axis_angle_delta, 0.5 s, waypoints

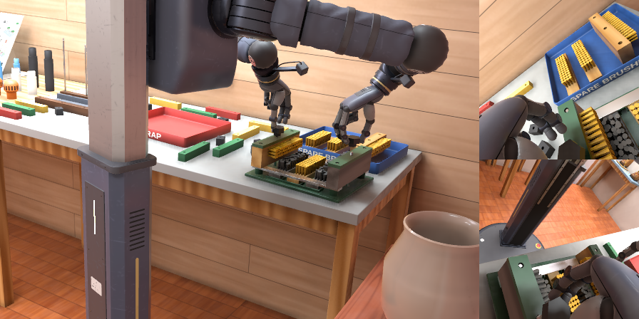R 439 -228 142, 1 0 -100, -79 62 0, 27, tips 14 25 124, 24 66 125, 7 68 126, -10 43 56, -22 41 51. L 393 -9 141, 0 0 -100, -94 -35 0, 46, tips 15 -16 125, 24 -77 125, 6 -78 125, -10 -40 66, -22 -39 60. Base. Camera -775 -1063 561, 66 68 -32, 73 -68 6

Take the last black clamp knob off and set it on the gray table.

right position: 0.0 0.0 0.0; gripper: 1.1; thumb: 0.1 1.2 -0.2; index: -0.1 -0.4 -0.1; middle: 0.0 -0.7 -0.2; ring: 0.0 0.0 0.0; little: 0.0 0.0 0.0
left position: 0.0 0.0 0.0; rotation: 0.01 0.00 -1.00 45.9; gripper: 4.6; thumb: 0.0 0.0 0.0; index: 0.0 0.0 0.0; middle: 0.0 0.0 0.0; ring: 0.0 0.0 -0.1; little: 0.0 0.0 0.0
base: 0.0 0.0 0.0
